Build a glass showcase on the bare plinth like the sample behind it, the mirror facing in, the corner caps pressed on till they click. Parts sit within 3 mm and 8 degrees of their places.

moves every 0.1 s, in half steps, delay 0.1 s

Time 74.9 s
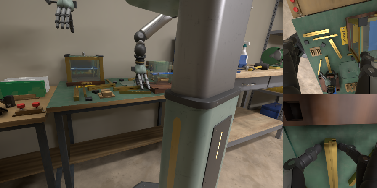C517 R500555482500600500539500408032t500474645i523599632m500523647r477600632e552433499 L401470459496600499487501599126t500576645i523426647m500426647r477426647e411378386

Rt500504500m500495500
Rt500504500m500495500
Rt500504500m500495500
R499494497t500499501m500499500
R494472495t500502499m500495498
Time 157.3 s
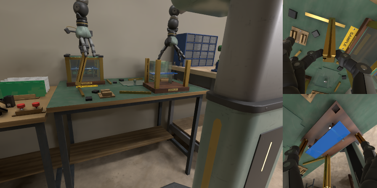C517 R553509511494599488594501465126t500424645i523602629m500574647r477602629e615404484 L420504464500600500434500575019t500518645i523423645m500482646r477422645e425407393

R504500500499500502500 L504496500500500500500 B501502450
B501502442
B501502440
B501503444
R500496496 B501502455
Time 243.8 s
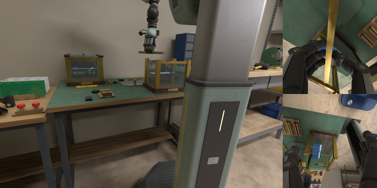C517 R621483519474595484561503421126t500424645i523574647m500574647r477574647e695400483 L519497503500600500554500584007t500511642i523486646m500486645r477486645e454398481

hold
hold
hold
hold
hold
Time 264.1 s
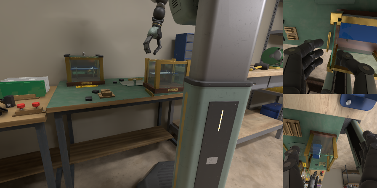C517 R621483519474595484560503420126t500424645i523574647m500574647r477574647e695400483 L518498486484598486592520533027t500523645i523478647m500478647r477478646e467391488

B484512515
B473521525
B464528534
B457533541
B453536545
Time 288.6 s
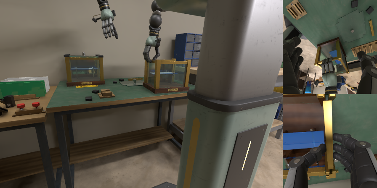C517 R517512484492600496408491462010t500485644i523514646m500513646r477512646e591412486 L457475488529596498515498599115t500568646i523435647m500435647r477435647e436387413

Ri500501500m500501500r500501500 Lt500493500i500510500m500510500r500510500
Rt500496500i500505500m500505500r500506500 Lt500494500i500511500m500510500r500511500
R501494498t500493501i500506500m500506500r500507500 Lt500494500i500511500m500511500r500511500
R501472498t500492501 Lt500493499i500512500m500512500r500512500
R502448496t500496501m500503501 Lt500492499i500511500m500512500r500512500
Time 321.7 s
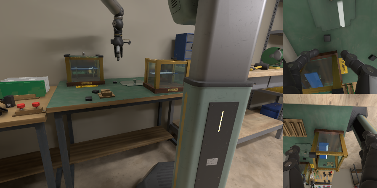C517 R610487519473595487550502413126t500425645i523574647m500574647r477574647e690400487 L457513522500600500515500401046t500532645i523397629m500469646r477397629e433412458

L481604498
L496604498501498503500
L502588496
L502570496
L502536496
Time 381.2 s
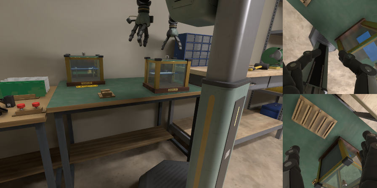C517 R563490553500600500588500453126t500425645i523574647m500574647r477574647e631398539 L503488454500600499542501591037t500528645i523397629m500473647r477398629e442388424

hold
hold
hold
hold
hold
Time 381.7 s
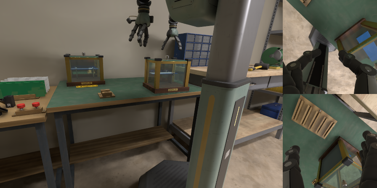C517 R563490553500600500588500453126t500425645i523574647m500574647r477574647e631398539 L503488454500600499542501591037t500528645i523397629m500473647r477398629e443388424

done
